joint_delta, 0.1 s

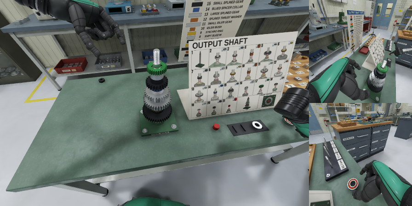R joints 101 76 -107 114 -140 103 -2, 487 -485 43, 51 -35 -79, -56 -83 0, 34, tips 15 13 124, 15 80 125, 6 43 74, -10 40 66, -21 39 60. L joints 87 63 -44 102 114 -77 24, 500 167 301, -31 -53 -79, -87 50 1, 47, tips 15 -4 124, 15 -89 125, 7 -44 75, -10 -40 66, -22 -39 59. Torso joints 155. Base. Camera 192 10 431, 66 9 -75, 11 -99 -3

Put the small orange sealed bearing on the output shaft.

R503532497527469467458501t500500500i500501500m500500500r500500500l500500500 L500500500501500500500499t500500500i500500500m500500500r500500500l500500500 B500500500
